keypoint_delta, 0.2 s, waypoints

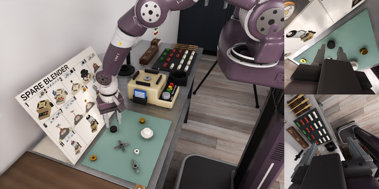R 398 262 1195, 0 100 1, 82 0 -58, 94. L -123 580 617, 1 100 0, 91 -1 41, 39. Base. Camera 632, 0 58 81, 100 1 0

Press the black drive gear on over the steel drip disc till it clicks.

L499510500 B500500500
